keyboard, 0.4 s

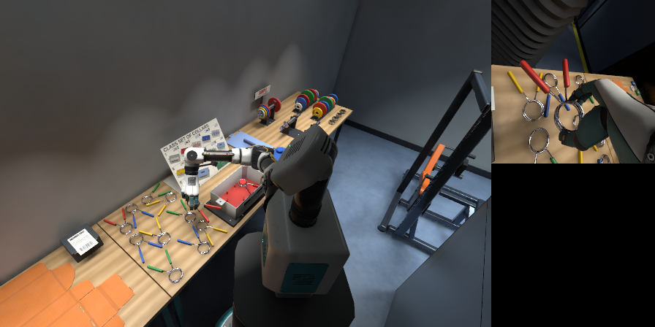R -194 938 794, -12 99 -4, 15 -2 -99, 53, tips 15 13 124, 24 81 125, 6 80 125, -10 42 56, -22 42 51. Base. Camera 1099, 4 65 76, 100 -5 0

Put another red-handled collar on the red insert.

> d1 w1 x14 B -35 -53 -3.8
